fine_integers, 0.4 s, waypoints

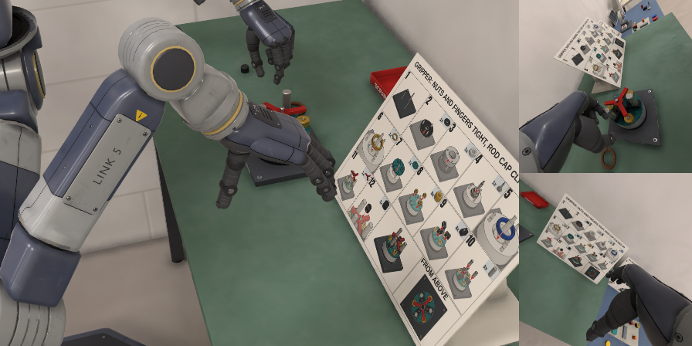R 375 -380 327, 0 0 -100, 100 0 0, 96, tips 15 -12 123, 21 106 124, 4 106 125, -13 107 122, -28 104 102. L 530 154 145, 1 -6 -100, -51 86 -6, 16, tips 15 -25 124, 16 -69 126, 6 -44 74, -10 -40 66, -22 -39 60. Base. Camera 199 -973 865, 20 74 -64, 96 -28 -2
37534,-38031,32682,-22197,-22195,11,9600,1496,-1206,12306,2110,10565,12424,396,10633,12532,-1253,10669,12162,-2815,10436,10223,52989,15423,14534,8314,-30227,982,1574,1506,-2547,12438,1551,-6875,12569,625,-4366,7447,-986,-4011,6618,-2156,-3881,5972,0,0,0

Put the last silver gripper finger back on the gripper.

37489,-37899,32718,-22200,-22197,17,9600,1492,-1200,12307,2112,10562,12425,393,10631,12533,-1256,10666,12164,-2816,10434,10224,44433,28324,8503,9227,-30061,475,1578,1533,-2614,12440,1531,-6830,12559,614,-4336,7413,-990,-4005,6611,-2135,-3876,5976,-5,1,-1
